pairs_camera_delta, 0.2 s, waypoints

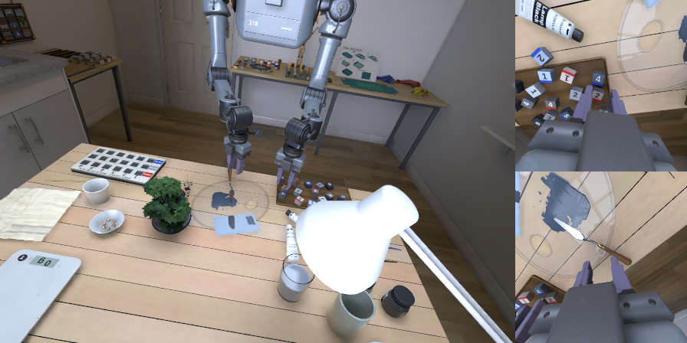R -86 -14 919, -13 79 59, -74 -48 47, 36. L 100 37 891, -14 80 58, -89 -35 28, 32. Base. Camera 616, 13 -79 -59

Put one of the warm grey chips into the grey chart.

R: position x=+0 y=+1 z=-1 rotation rx=-0.2 ry=+1.5 rz=+1.2 | L: position x=+4 y=-3 z=+3 rotation rx=+1.3 ry=+0.2 rz=-0.6 | base forward=+0 left=+0 turn_left=+0.0
